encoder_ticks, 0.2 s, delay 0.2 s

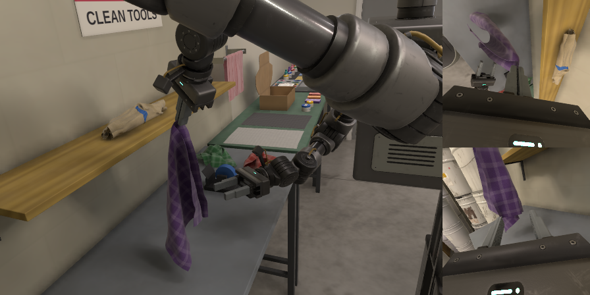R joints 25 28 -79 110 24 -10 -152, 461 40 179, 62 78 2, 78 -62 -1, 51. L joints 127 35 -103 131 -65 -2 71, 496 151 423, 46 -25 -85, 76 -39 53, 2. Torso joints 885. Base. Camera 128 759 637, 38 -84 -38, -92 -38 -8
2334,2362,1151,3299,2324,1935,321,51,3488,2448,876,3537,1312,2029,2856,2,885,0,0,2048

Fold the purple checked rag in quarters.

2326,2351,1152,3301,2335,1913,307,51,3503,2385,857,3522,1250,2025,3043,0,885,0,0,2048
